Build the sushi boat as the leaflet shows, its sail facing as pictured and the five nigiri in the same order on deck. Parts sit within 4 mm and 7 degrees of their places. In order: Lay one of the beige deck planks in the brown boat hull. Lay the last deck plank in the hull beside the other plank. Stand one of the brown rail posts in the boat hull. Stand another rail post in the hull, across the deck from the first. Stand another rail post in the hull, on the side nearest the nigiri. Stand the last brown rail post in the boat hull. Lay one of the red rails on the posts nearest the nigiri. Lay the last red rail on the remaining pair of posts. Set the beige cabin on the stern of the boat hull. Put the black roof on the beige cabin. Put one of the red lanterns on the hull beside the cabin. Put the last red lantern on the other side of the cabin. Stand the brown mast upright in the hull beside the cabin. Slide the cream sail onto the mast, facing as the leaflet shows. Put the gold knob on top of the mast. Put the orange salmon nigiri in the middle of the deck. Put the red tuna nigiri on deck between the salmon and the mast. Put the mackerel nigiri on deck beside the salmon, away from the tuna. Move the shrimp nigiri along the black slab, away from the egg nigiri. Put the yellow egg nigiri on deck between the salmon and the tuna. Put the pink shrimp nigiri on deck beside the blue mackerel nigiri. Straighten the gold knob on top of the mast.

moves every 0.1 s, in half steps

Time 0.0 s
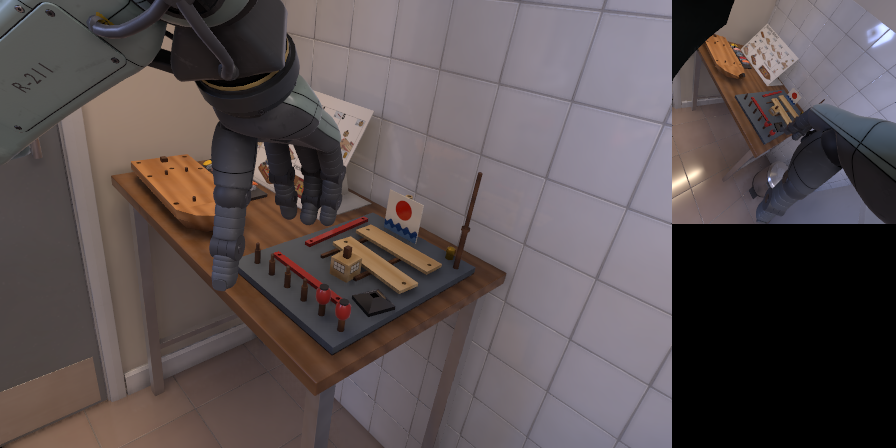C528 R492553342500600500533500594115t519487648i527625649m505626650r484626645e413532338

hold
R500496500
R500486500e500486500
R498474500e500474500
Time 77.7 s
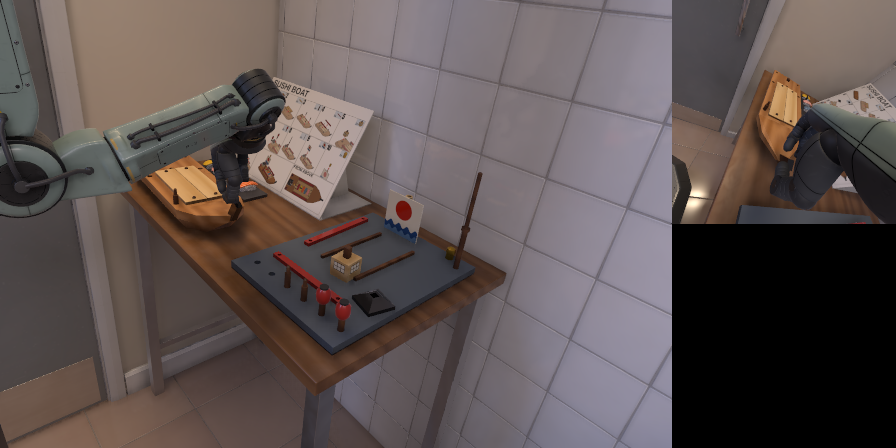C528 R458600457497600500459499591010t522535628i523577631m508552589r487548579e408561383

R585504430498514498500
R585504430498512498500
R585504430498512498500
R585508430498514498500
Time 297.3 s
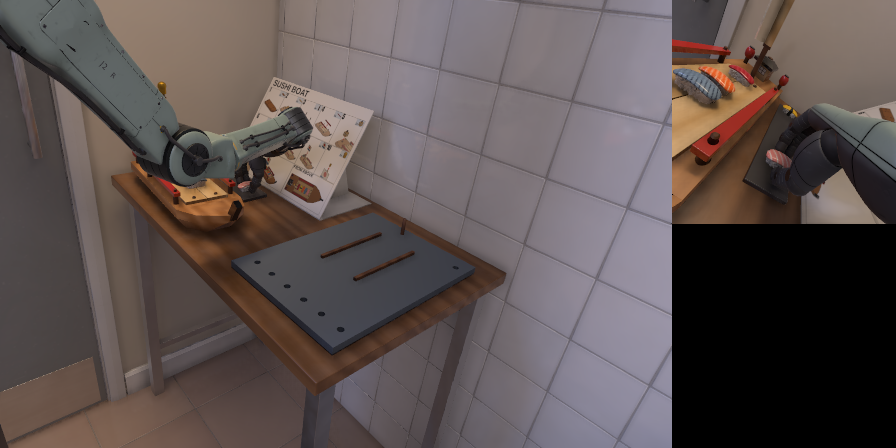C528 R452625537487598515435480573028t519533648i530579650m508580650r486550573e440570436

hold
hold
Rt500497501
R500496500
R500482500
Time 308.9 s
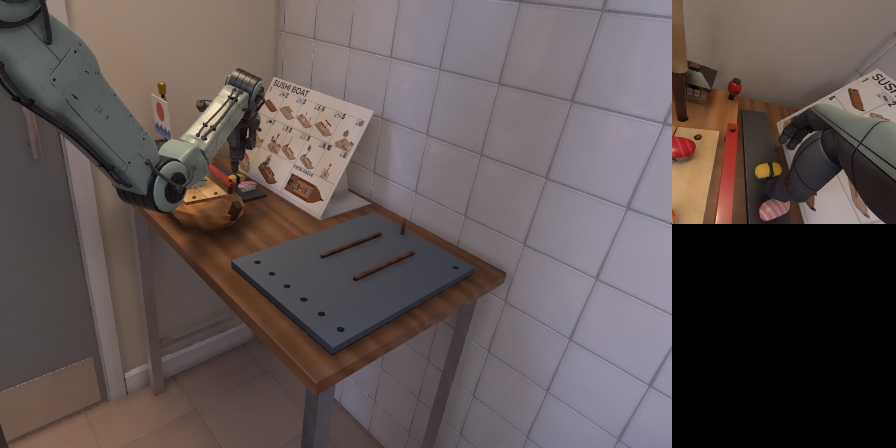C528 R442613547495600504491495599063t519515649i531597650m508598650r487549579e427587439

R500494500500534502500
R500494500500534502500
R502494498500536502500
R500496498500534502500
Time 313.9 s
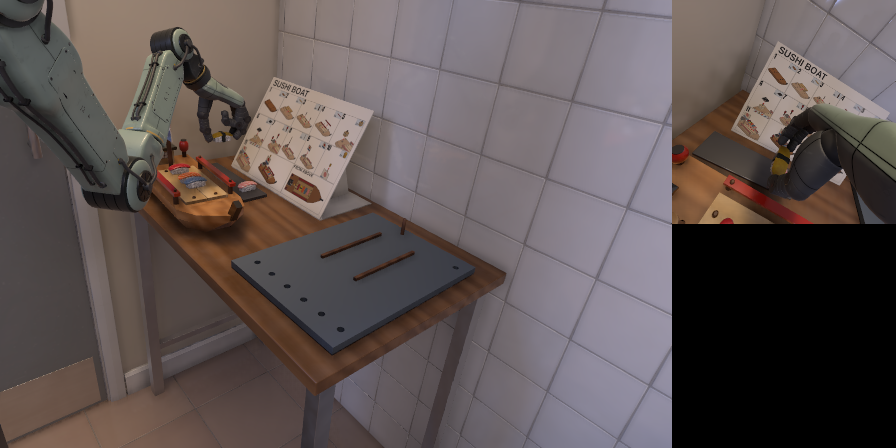C528 R433593537496599513577495564053t519522649i531593650m508594650r487550574e410590438

R428530429
R432536433498502502500
R445546446
R462554460
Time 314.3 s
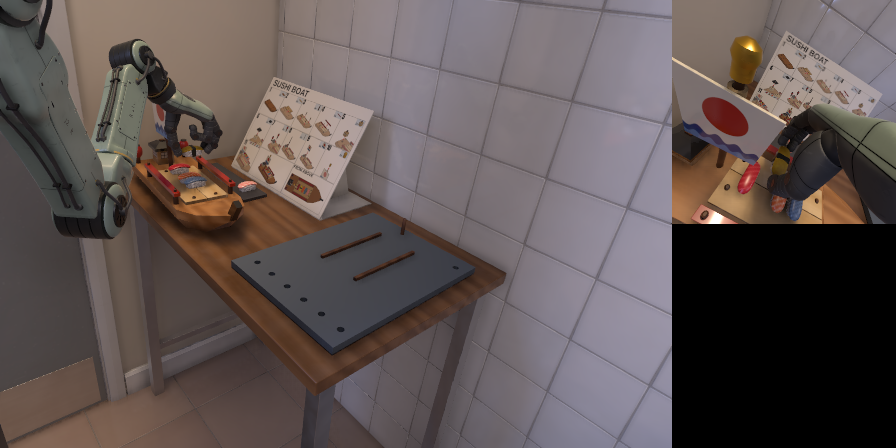C528 R418601523496599513578495563053t519522649i531593650m508594650r487550574e404597425

R480548478
R493536493
R500522500
hold
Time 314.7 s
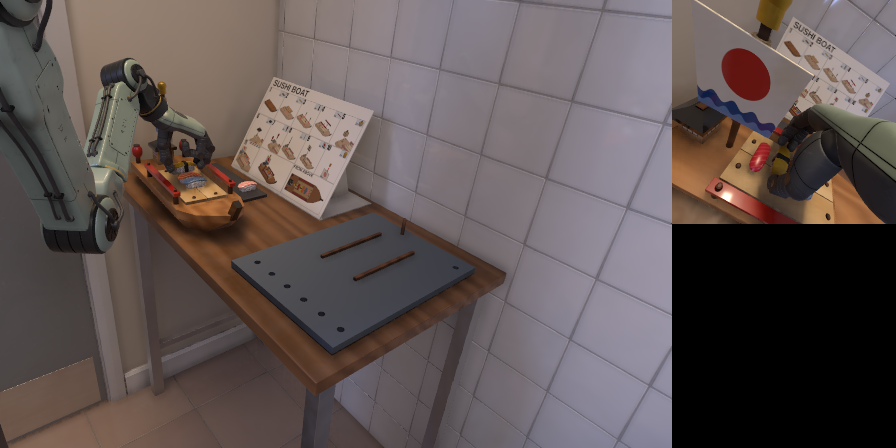C528 R415609520496599512578496563053t519522649i531593650m508594650r487550574e404600419

hold
hold
hold
R498510500
R496520498
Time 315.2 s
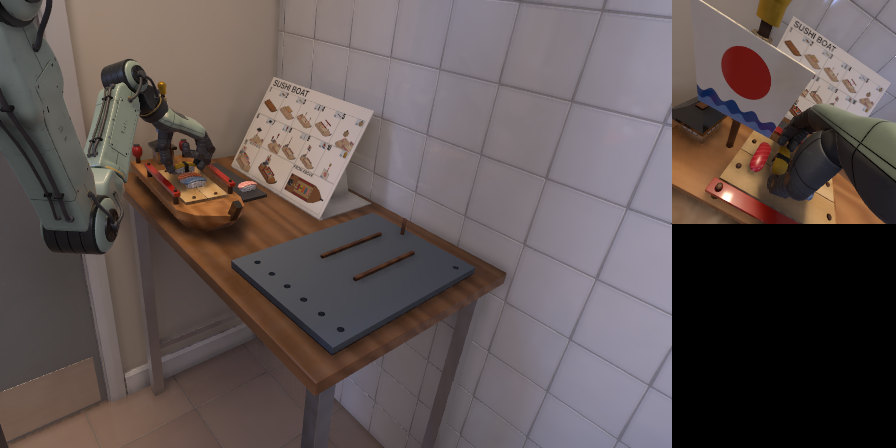C528 R415610520496599512578496563053t519522649i531593650m508594650r487550574e404600418

R496520498
R500512500
R500506500
Rt501504499
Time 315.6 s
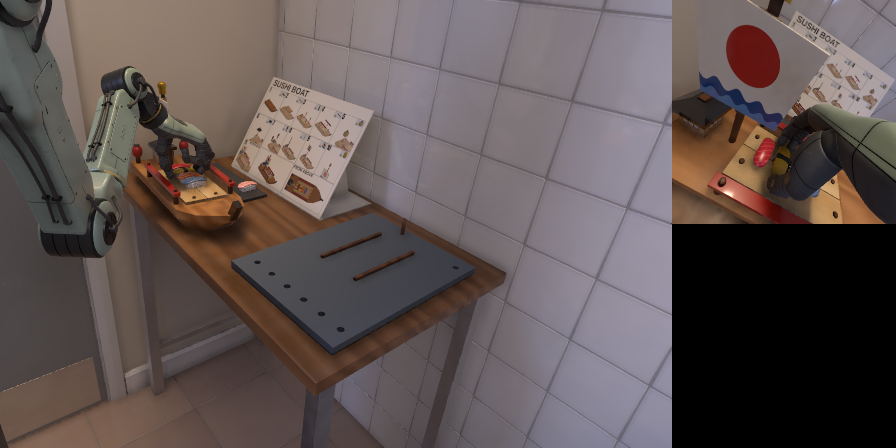C528 R415613520496599512578496563053t519522649i531593650m508594650r487550574e404600417

hold
hold
Rt500502500i500499500m500499500
Rt499500500i500499500m500501500
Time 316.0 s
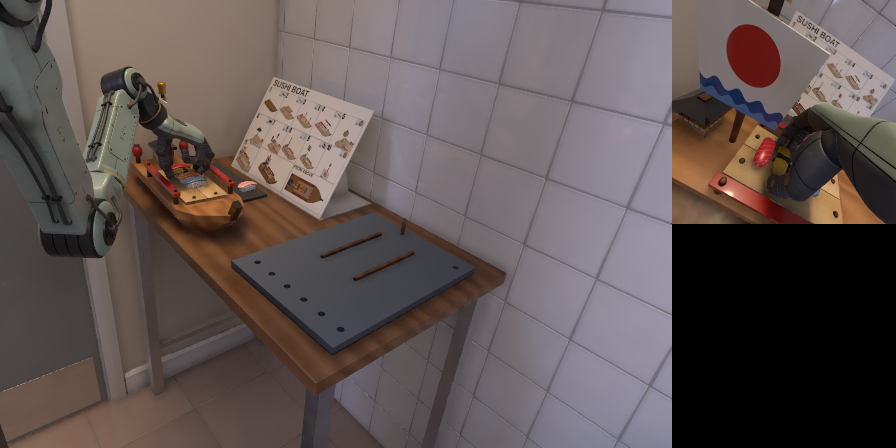C528 R415613520496599512578496563053t520522648i531593650m508594650r487550574e404600417

Rt500499500i500501500
Rm500501500
R500500498t500499500i500502500m500501500
Rm500501500
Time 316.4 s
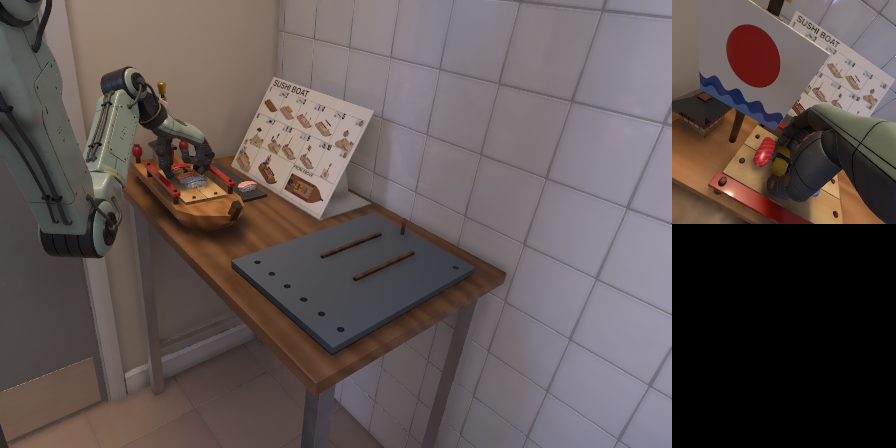C528 R415613520496599512578496563056t520520648i531595650m508595650r487550574e404601417

R500492500
R500476500t500498500i500499500r500499502
R500462500t500495500i500502500m500502500r500499504
R500454500r500499504
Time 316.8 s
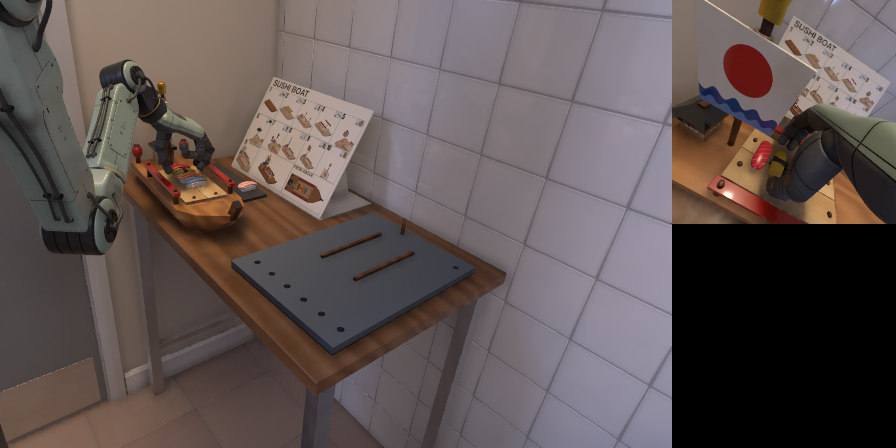C528 R415609520496599512578496563059t519518648i531595650m508596650r487549576e404600419

R510452505500500498500r500500503
R531458515498498498500r500500502
R556470527496496496500
R577490536494496495500r500500501
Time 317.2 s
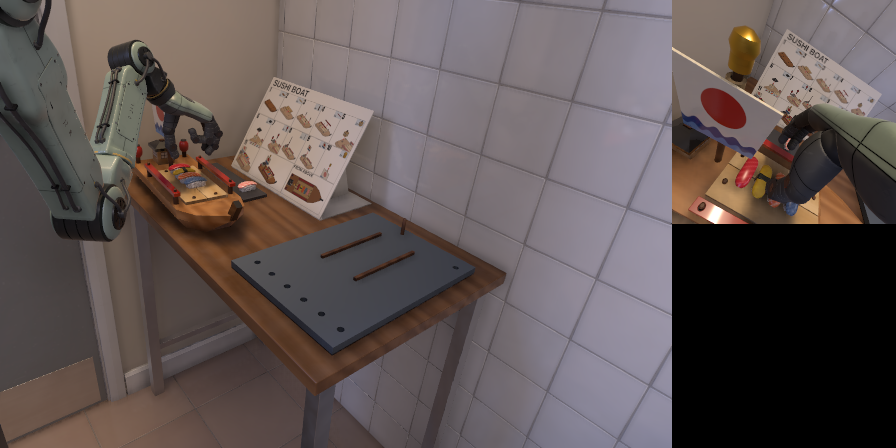C528 R422599523498599511577495564063t519515648i531597650m508597650r487548579e405597426

R589504541494498495500
R592506543496498496500
R592512543496498496500
R588520543497496494500
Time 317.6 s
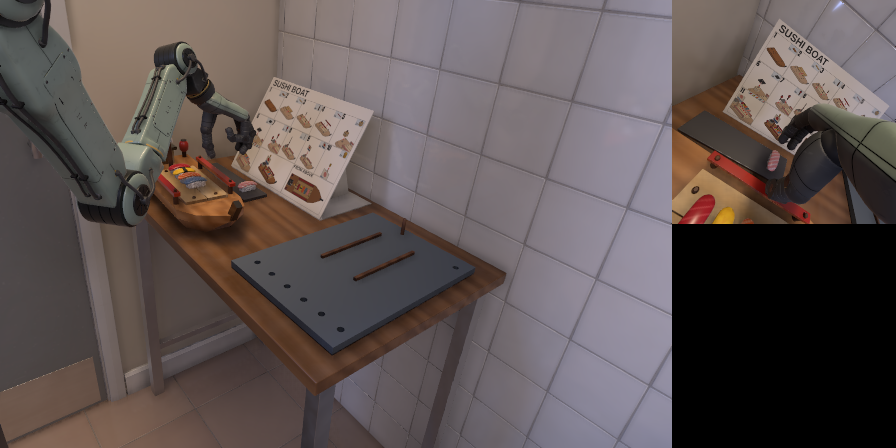C528 R442601532500600506575496566063t519515648i531597650m508597650r487549580e413592434

R569536533497496494500
R538558518498498496500
R512564505500498496500
R500552500
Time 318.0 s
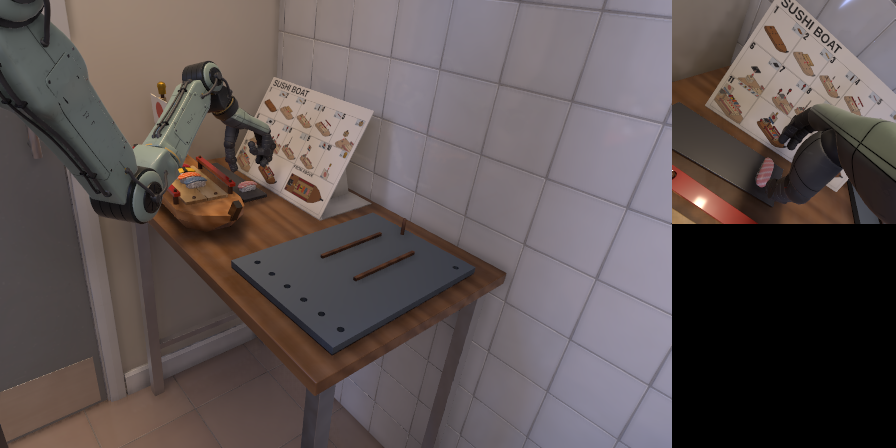C528 R452612537503600503573496568063t519515648i531597650m508597650r487549580e417592435

R498530500500500498500
R500514500
hold
hold
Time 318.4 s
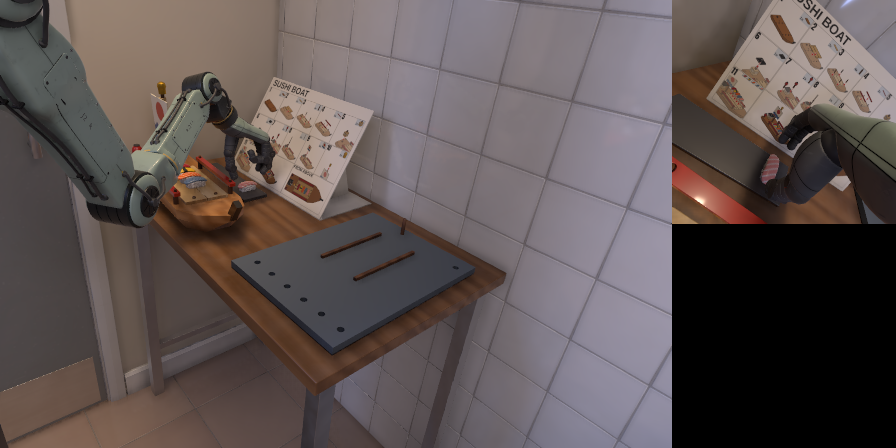C528 R452616537504600503573495568063t519515648i531597650m508597650r487549580e417593433

hold
R500512500
R502524500500498500500
R502528500
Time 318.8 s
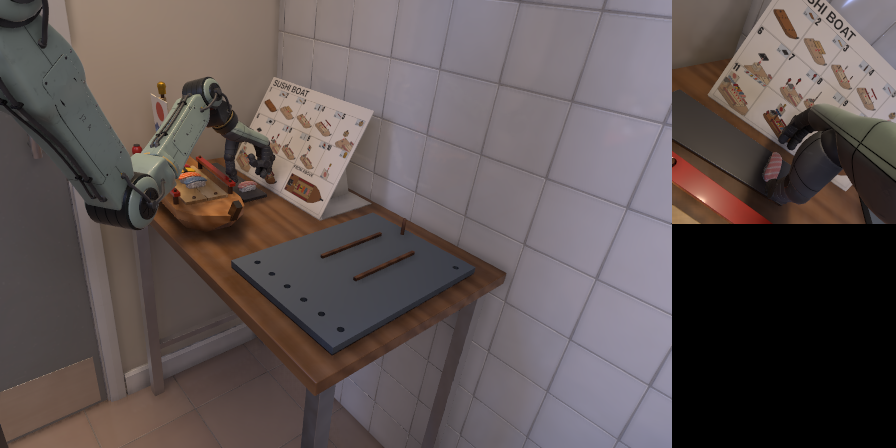C528 R452619537504600503573495568063t519515648i531597650m508597650r487549580e416593432

R502526500
R500522500
R500518498
R500514498
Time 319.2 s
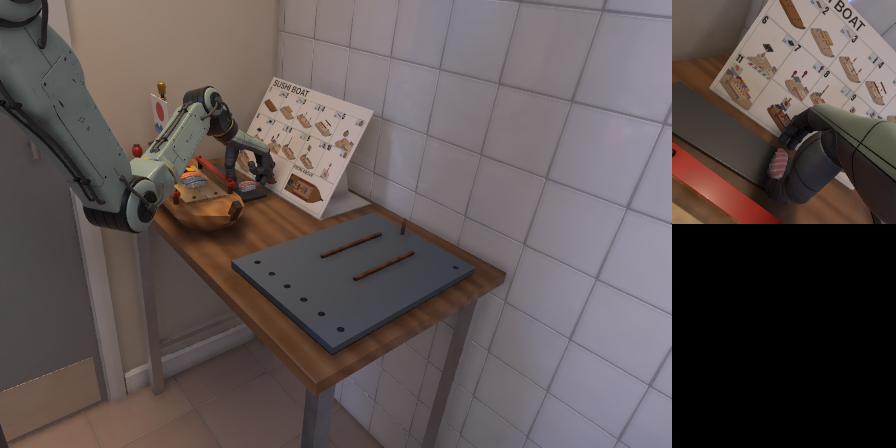C528 R452624537504600503573495568063t519515648i531597650m508597650r487549580e416594431

R500508500
hold
R500500500
Rt500502500i500498500m500498500
Rt500505500i500495500m500495500
